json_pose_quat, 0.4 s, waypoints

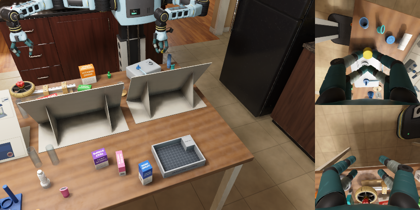R 128 -747 1023, 0 0 -100, 13 99 0, 50, tips 19 -33 131, 19 33 131, -19 33 131, -19 -33 131. L 387 25 1022, 0 1 -100, 98 19 0, 16, tips 19 16 130, 19 -16 130, -19 -5 127, -19 6 127. Base. Camera 1576 -543 1731, -68 32 -66, 40 91 3
{"right": {"position": [0.128, -0.747, 1.023], "rotation": [0.001, -0.064, -0.998, 0.000], "gripper": 0.050, "thumb": [0.019, -0.033, 0.131], "index": [0.019, 0.033, 0.131], "middle": [-0.019, 0.033, 0.131], "ring": [-0.019, -0.033, 0.131]}, "left": {"position": [0.387, 0.025, 1.022], "rotation": [0.006, -0.638, -0.770, -0.005], "gripper": 0.016, "thumb": [0.019, 0.016, 0.130], "index": [0.019, -0.016, 0.130], "middle": [-0.019, -0.005, 0.127], "ring": [-0.019, 0.006, 0.127]}, "base": [0.000, 0.000, 0.000]}

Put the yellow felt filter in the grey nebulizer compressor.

{"right": {"position": [0.128, -0.747, 1.022]}, "left": {"position": [0.396, -0.067, 0.999], "rotation": [0.000, -0.638, -0.770, -0.003], "gripper": 0.001, "thumb": [0.019, 0.005, 0.126], "index": [0.019, 0.005, 0.121], "middle": [-0.019, 0.002, 0.123], "ring": [-0.019, -0.001, 0.123]}}
